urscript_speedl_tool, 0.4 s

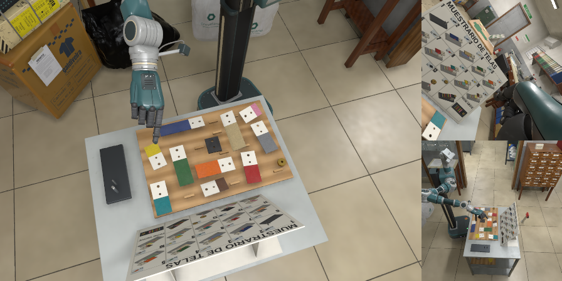R -136 657 356, -20 91 -37, 32 -30 -90, 72, tips 15 -12 123, 15 106 124, 6 44 76, -10 40 70, -22 38 62. Base. Camera 946, 3 90 43, 100 -3 0

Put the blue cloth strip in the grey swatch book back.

speedl(in_tool([0.076, -0.070, 0.035, -0.11, -0.05, 0.00]), a=5)
rq_move(121)
set_thumb([0.001, 0.036, 0.002])
set_index([0.000, -0.041, -0.005])
set_middle([0.000, 0.000, 0.000])
set_ring([0.000, 0.002, -0.009])
set_little([0.000, 0.000, 0.000])
set_base([0.000, 0.000, 0.000])
